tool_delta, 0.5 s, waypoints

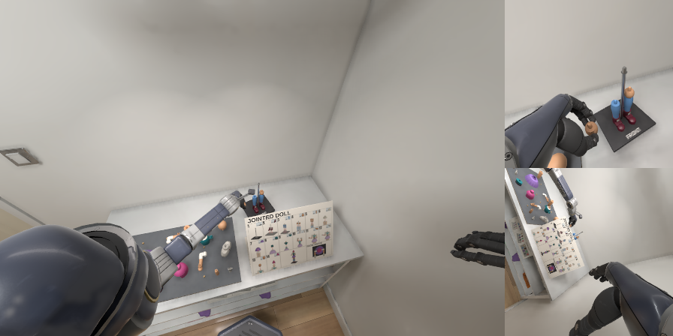R 455 355 90, 27 94 22, -62 0 78, 96, tips 15 -12 123, 21 106 124, 4 106 125, -13 107 122, -28 104 102. L -49 745 524, 35 93 12, 36 -2 -93, 19, tips 15 -29 124, 24 -63 125, 6 -64 125, -10 -43 56, -22 -41 51. Base. Camera 910, 0 68 74, 100 0 0

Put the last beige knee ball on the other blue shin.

R500500500t500500500 L556467512516500464485t501486496i499508498m501506498r500501500l500500500 B500500500
